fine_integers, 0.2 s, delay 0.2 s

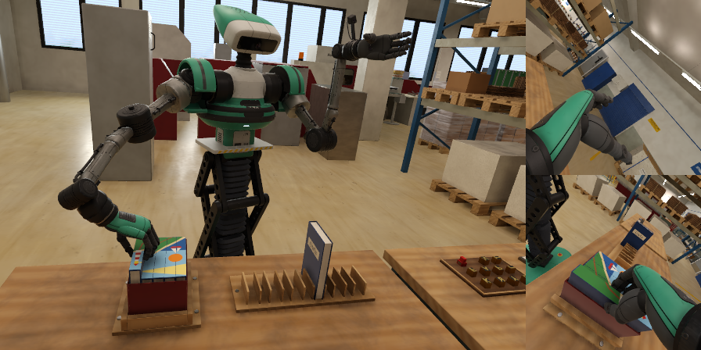R 410 -516 160, -10 11 -99, 24 97 8, 20, tips 15 30 124, 20 66 125, 4 64 125, -12 63 122, -28 62 109. L 504 177 747, 74 -66 12, -66 -75 -8, 96, tips 15 12 123, 21 -106 124, 4 -106 125, -13 -107 122, -28 -104 102. Base. Camera 1193 -705 662, -77 55 -33, 55 83 9
40958,-51582,16047,-3580,-30081,-1459,1971,1478,3044,12394,1961,6585,12539,403,6446,12516,-1242,6256,12151,-2773,6172,10862,50395,17716,74730,16667,-7193,19422,9600,1507,1196,12310,2112,-10564,12424,399,-10617,12530,-1256,-10692,12153,-2813,-10438,10222,0,0,0

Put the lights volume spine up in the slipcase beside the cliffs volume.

41048,-51547,16159,-3587,-30098,-1471,2216,1479,2926,12400,1957,6689,12541,387,6548,12520,-1255,6359,12155,-2790,6363,10875,50405,17812,74707,16664,-7185,19421,9600,1506,1196,12310,2112,-10562,12425,399,-10616,12531,-1257,-10692,12153,-2813,-10437,10222,4,-5,0
